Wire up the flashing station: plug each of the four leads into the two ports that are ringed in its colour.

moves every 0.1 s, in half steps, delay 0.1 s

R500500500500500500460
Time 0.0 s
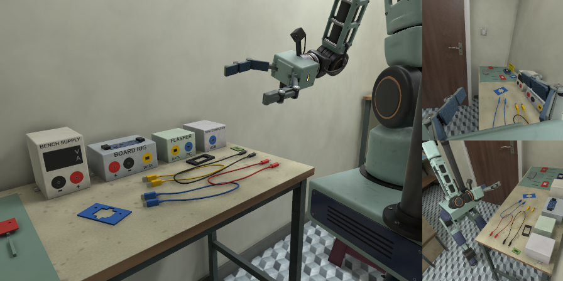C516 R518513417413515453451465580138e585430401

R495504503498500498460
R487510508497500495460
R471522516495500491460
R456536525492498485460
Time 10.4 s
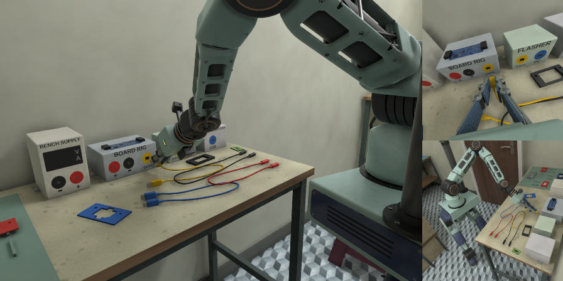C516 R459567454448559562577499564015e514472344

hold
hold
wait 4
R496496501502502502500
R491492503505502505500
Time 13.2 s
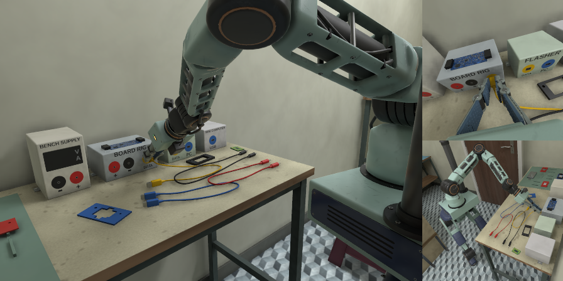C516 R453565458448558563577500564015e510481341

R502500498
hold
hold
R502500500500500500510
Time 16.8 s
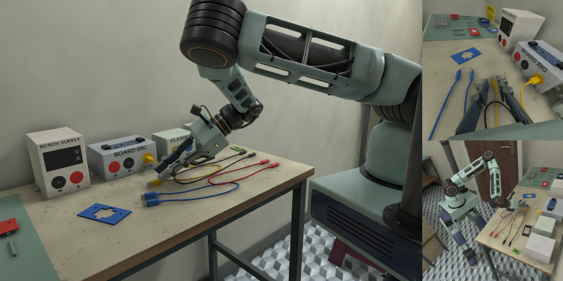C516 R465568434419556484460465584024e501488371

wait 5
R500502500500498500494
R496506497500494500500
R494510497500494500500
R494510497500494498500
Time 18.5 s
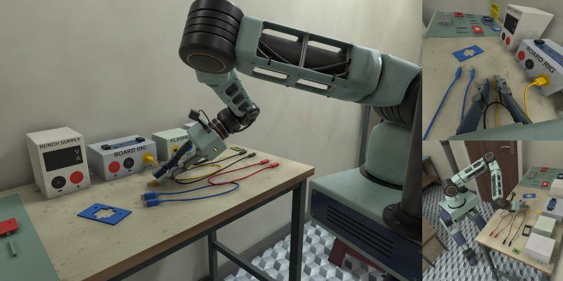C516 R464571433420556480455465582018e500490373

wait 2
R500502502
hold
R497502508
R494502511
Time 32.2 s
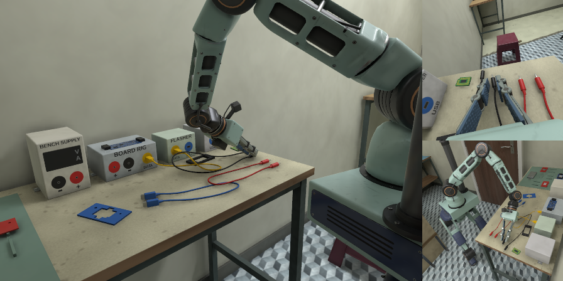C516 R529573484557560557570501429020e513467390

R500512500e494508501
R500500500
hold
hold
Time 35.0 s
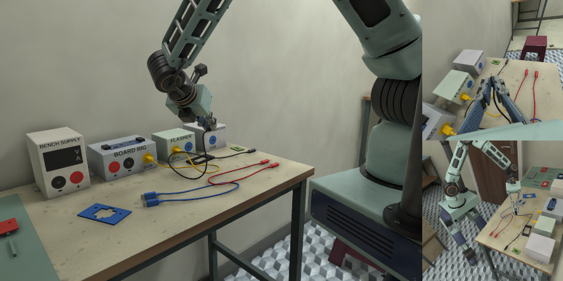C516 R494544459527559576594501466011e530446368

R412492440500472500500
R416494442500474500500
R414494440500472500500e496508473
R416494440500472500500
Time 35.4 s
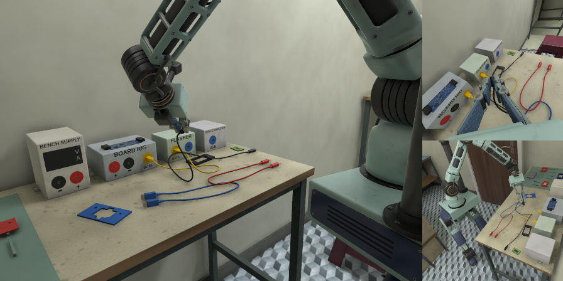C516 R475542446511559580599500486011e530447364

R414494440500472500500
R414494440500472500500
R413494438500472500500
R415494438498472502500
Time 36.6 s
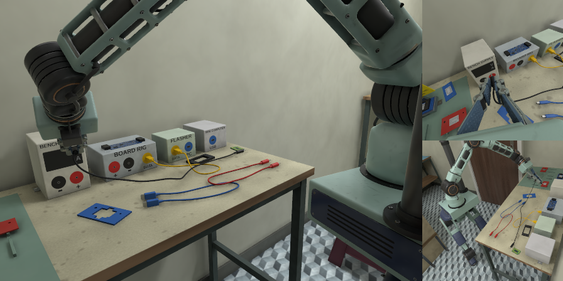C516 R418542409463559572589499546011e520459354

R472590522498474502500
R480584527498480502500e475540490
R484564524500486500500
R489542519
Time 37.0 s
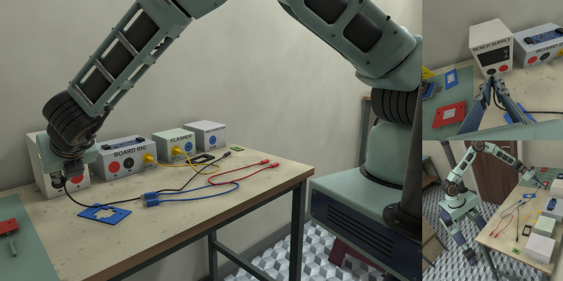C516 R410560411450559564579500562011e514467354

R496520512
R499508506
hold
hold
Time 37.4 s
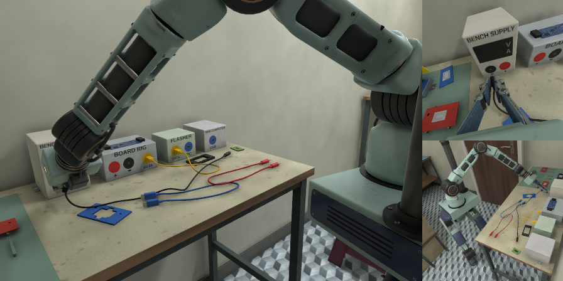C516 R408566414449559562577499564011e511471354

hold
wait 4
R498496502500502500500
R495494503
R495494505498502500500
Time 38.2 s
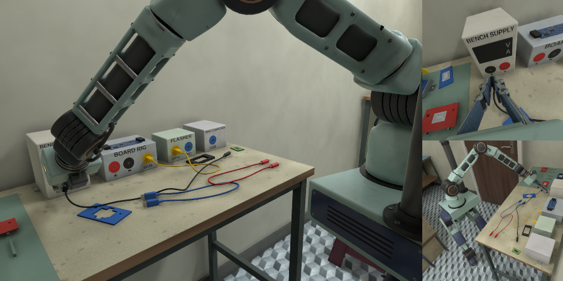C516 R408565414449559563577499563011e511471354

R495494505
R495496507
R493500507
R493502509
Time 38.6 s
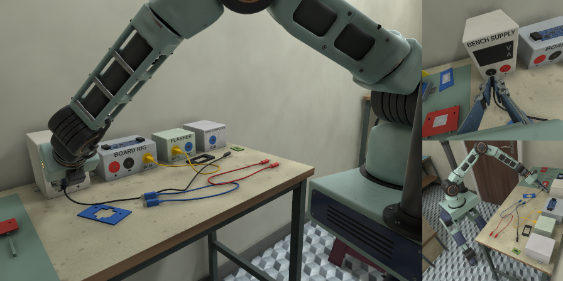C516 R407564415450559563578500563011e511471356

R492500511
R490500513
R490498513
R487498516
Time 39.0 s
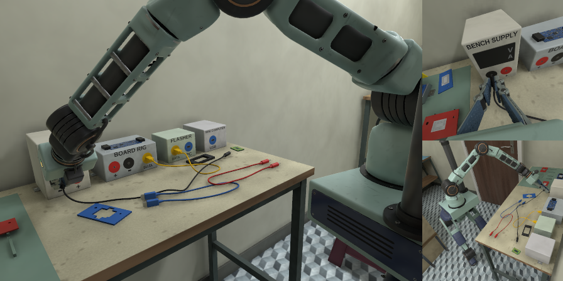C516 R405565417450560563578500563011e509472358

R485496518502500502500
R485496518
R485494520
hold
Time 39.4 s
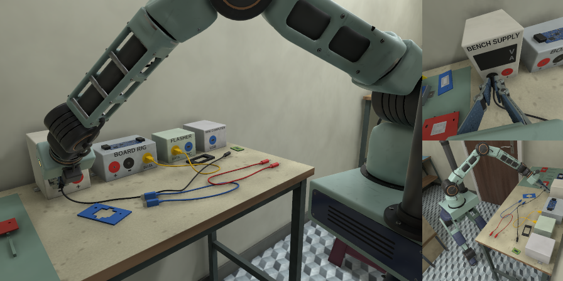C516 R404565418450560563578499562011e509473360

R487492518
R492494513
R497496508
R499498504
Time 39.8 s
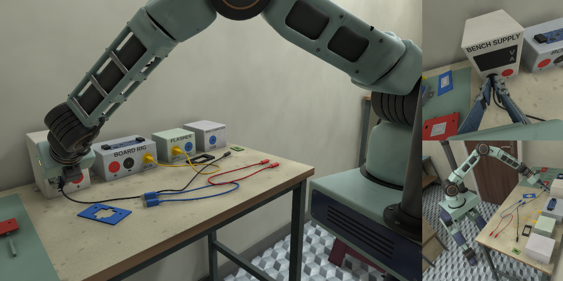C516 R404565419450560562578500563011e509473360

R502500500
hold
hold
R502498500
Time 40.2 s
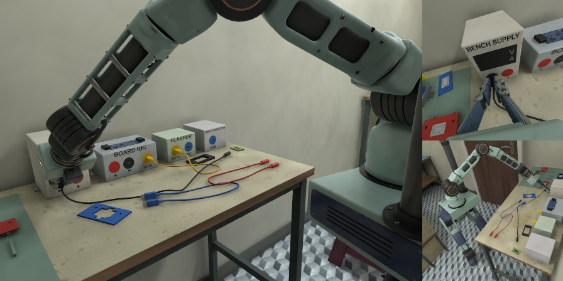C516 R404565418449559563578500563011e509473359

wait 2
R497498508
R490496515
R487490520
R482488522
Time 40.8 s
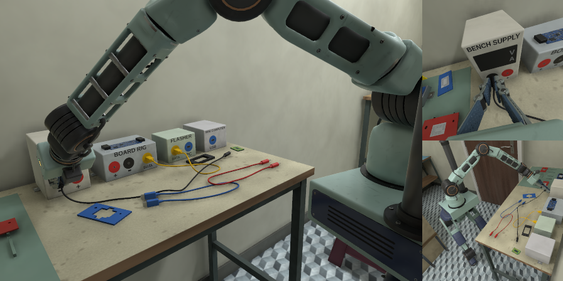C516 R404565419450560563578499563011e509473360

R482490522
R484494522
R484496522
R485498520
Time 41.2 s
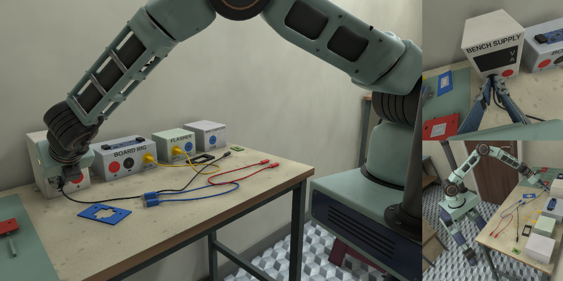C516 R404565419450561562578499563011e508473362

R492498513
R497498506
R502498502
R504498499
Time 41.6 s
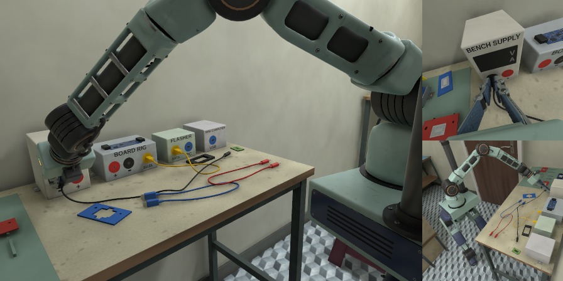C516 R404565419450560563578500563011e509473360

hold
hold
hold
R500498500500500500500
hold
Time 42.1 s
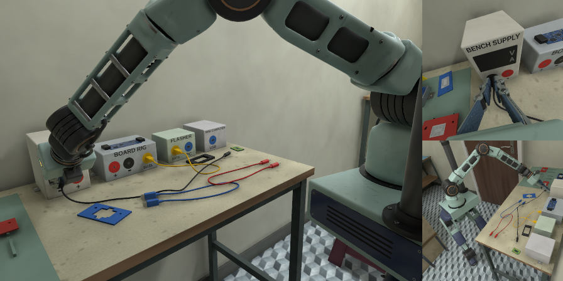C516 R404565419449559563578500563011e509473359

hold
hold
R502500498500500500513
hold
R500500498
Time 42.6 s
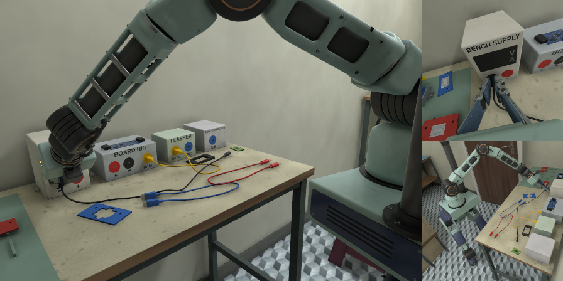C516 R404565419449559563578500563013e509473359

hold
R500496498
R505486495
R513472492500504500500
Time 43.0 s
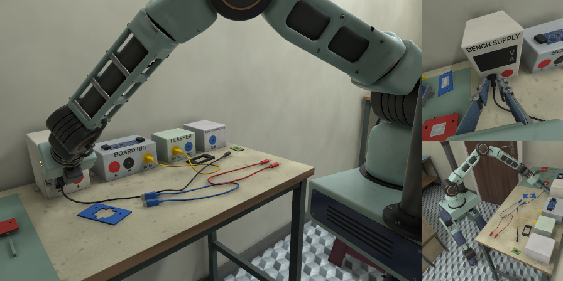C516 R404564419449559563578500563024e509473359

R529458496500510500500
R547456509500518500500
R568468533500524500500
R581486549500528498500
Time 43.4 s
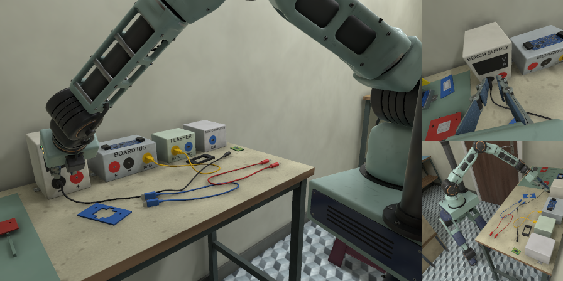C516 R410556419453559566582500557024e513466359

R586496558500528498500
R586500558502530500500e512484498
R586502560502530500500e509490497
R584504558500530498500e507490505
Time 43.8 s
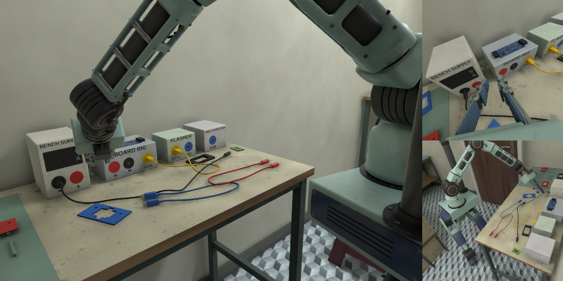C516 R429555430468559574592501539024e517460359

R586504560500530498500
R586502560500530500500
R586502560500530500500
R586502558500528498500
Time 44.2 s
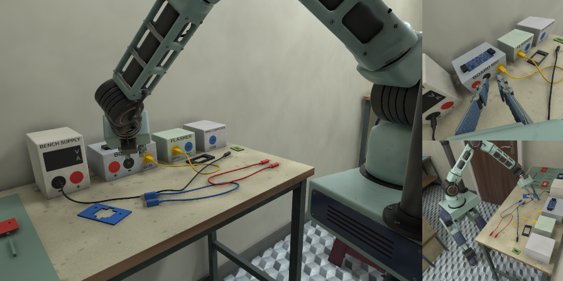C516 R447556443485559579598501518024e519458361

R586504558500528498500
R584502558500530500500
R586502558500530500500e499500520
R584504556500530500500
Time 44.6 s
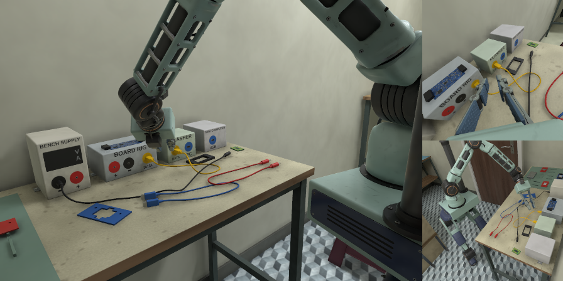C516 R466556455502559581600501497024e520456366

R584502556502528500500
R584502558500528500500
R584504558500528500500
R582508557500528498500
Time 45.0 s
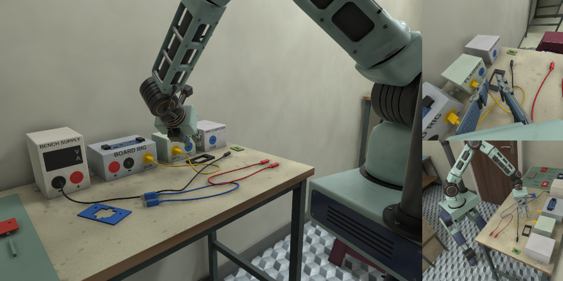C516 R485557468519559578597501475024e520456372

R584516558500530498500
R577524552500528500500e482522538
R560538544500524500500e474534534
R541544533500520500500
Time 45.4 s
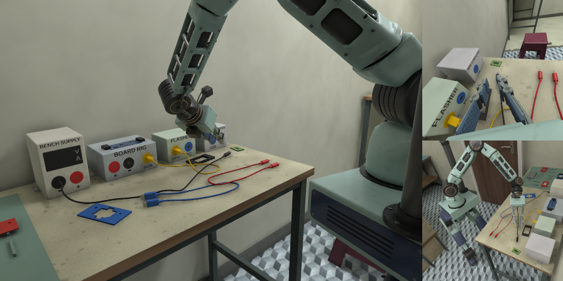C516 R503560480536559572589501455024e518458381

R521540520500512500500
R507524507
R502510500
hold
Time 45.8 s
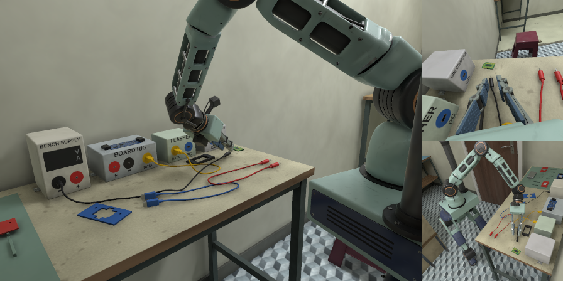C516 R509568485543559569585501447024e513465386

hold
hold
R500500500
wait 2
R500500502500502500496
R499502506
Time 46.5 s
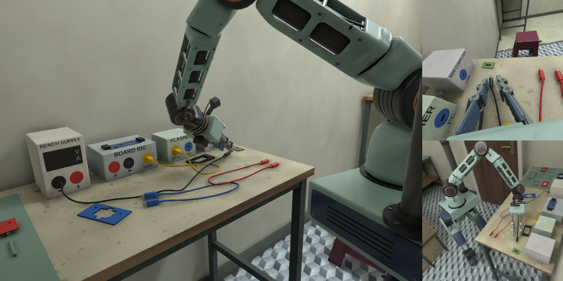C516 R509568485542559569585501447024e513465386

R498506510500504500500
R498506510500506502500
R498506510
R500504510500504500500
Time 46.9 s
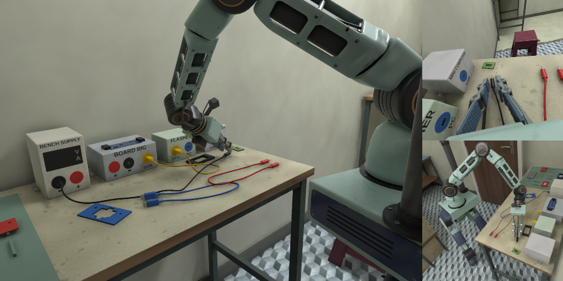C516 R509569487544559567583502444020e512467388

R499506508500504500500
R499508504
R500510502
R500512502
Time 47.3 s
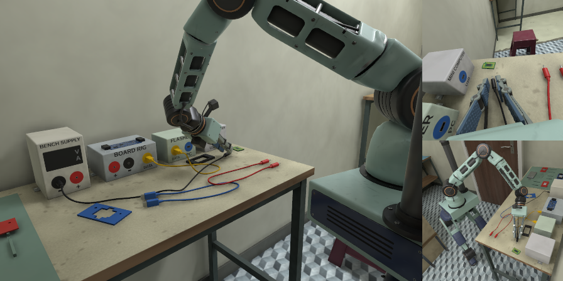C516 R509571488546559566582502442020e511468390

R500512500
R500510500
R500510500
R500512500
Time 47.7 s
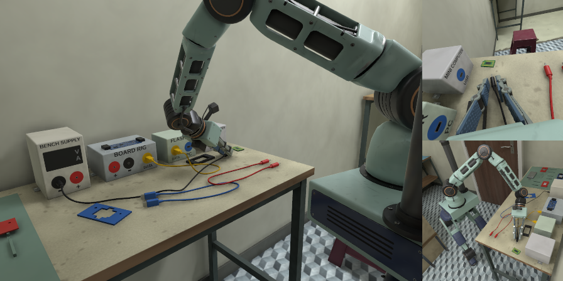C516 R509573488546559566582502442020e510470390

R500512500
R500500500
hold
hold
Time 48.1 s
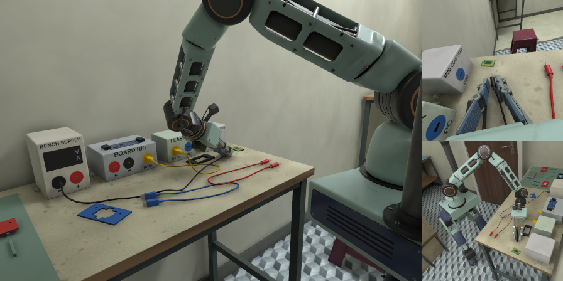C516 R509574488545559566582502442020e510471390

hold
hold
hold
R500500500500502500480
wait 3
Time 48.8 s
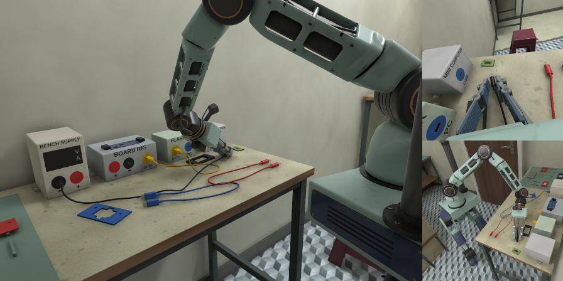C516 R509574488546559566581502442020e510471391

hold
hold
hold
hold
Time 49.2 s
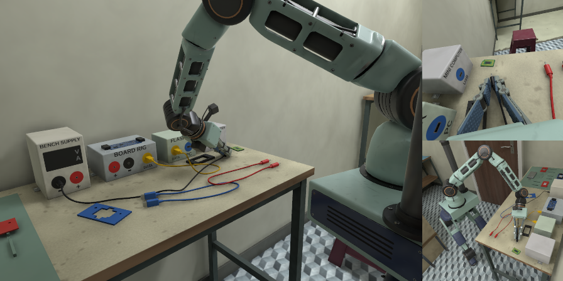C516 R509574488546559566581502442012e510471391

hold
hold
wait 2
R500496502
R500486502
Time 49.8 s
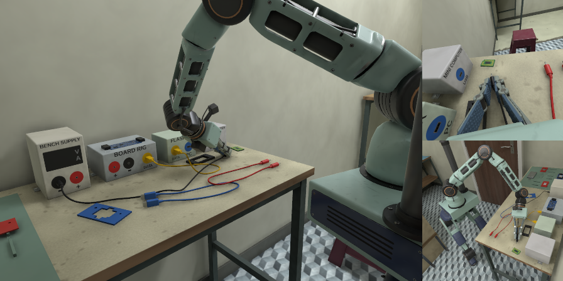C516 R509574488546559566581502442011e510471391

R500468502500498500500
R500444502
R497422504500498500500
R495406505500496500500
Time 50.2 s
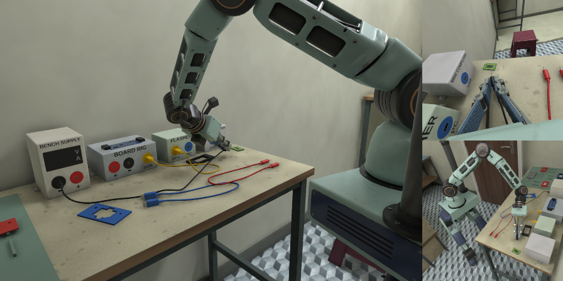C516 R509567489545559567582502443011e513466390

R489400504500496500500
R482398501500496498500
R474400498500496498500e534464487
R464406494500494498500e529470484
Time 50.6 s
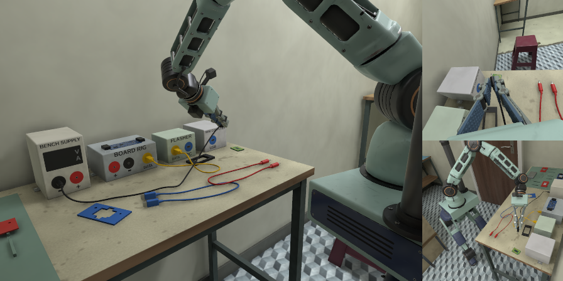C516 R507545489543560568584502445011e523454388

R457410487500494500500e525476486
R448414480500492500500
R439422474500490498500
R432432469500486498500
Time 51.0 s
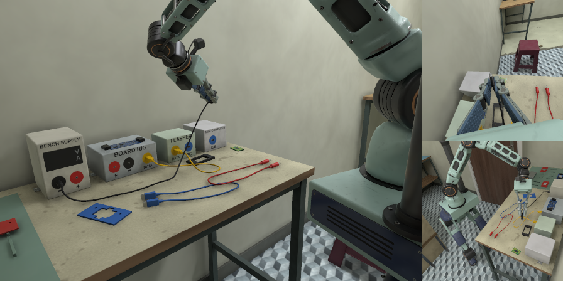C516 R498525487540560569586501449011e529448385

R425448462502484500500
R420460453502480500500
R417478449500476500500
R416496444500472500500
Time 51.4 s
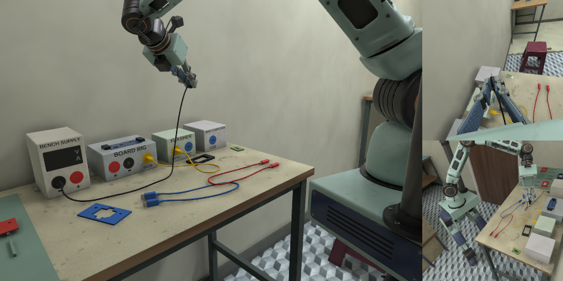C516 R482513478531559574592501460011e530447382

R420512443500468500500e497500469
R428528442500466500500
R436538441500464500500
R446548447500464500500
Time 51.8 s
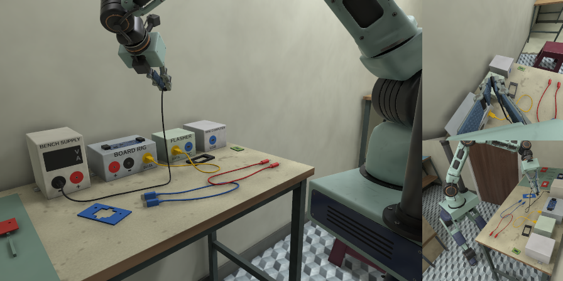C516 R464515466514559579598501482011e529447376

R453554452500464502500
R460560455500462502500
R468562459498462500500
R475564464498464500500
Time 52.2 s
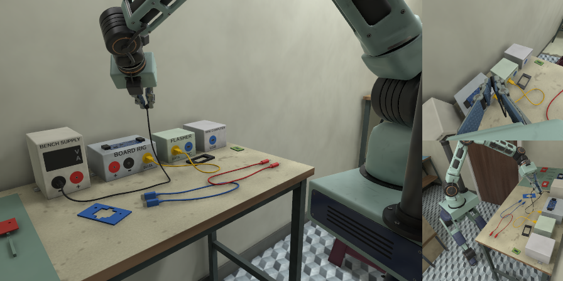C516 R453526455492559581600501510011e531445371

R479568466500464500500
R485572469500464500500e492508472
R488570474500466500500
R493564481500470500500
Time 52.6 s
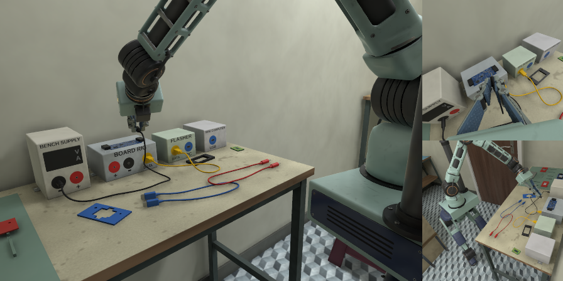C516 R448541448470559575593500536011e531446367

R494558485500474502500e478526460
R498556490500476500500e477526476
R499560494498478498500e480514525
R498558502498480500500e483504568
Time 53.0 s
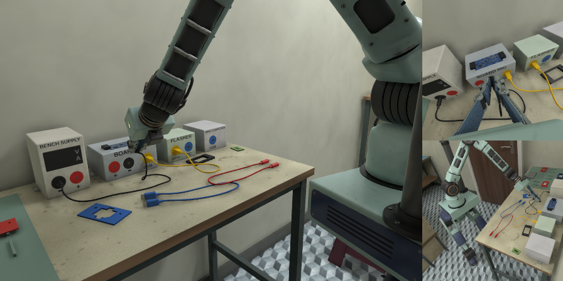C516 R447555444456559568584500555011e526451360

R491544505498486502500e488504567
R489530504498492502500e489508545
R493512505e493506521
R498502502e499500508
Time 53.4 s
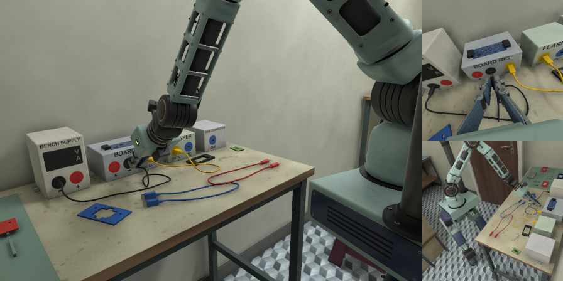C516 R446565445449560562578500563011e523453372

hold
hold
hold
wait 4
R499500504
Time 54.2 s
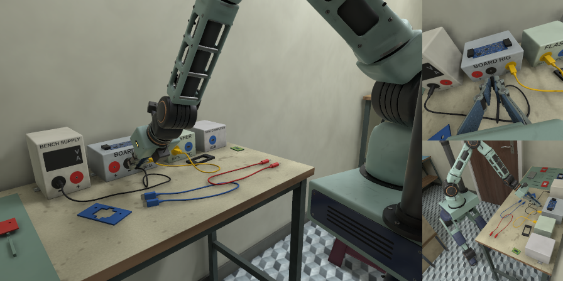C516 R445566445449560562577500563011e523453373

R497500508e500500516
R495500509e501498520
R493498509e501500518
R493498507e499500518
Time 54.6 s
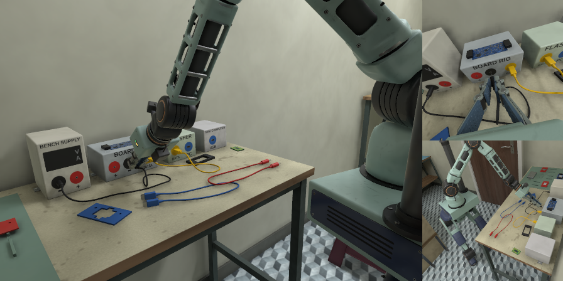C516 R445566446449560562578500563011e522453375

R491500509e499502518
R490500511e497504518
R490498515e497504518
R487498518e496506514
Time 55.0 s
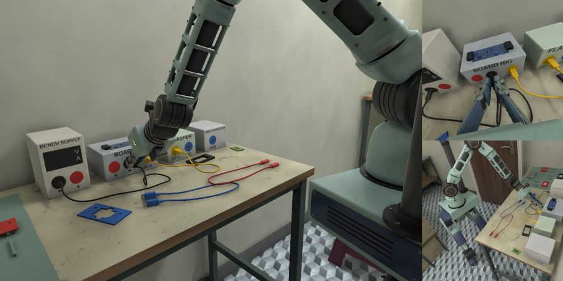C516 R443565448449560562577500563011e522453379

R485496520502500502500e495508509
R482496522
R482494522
R484490522
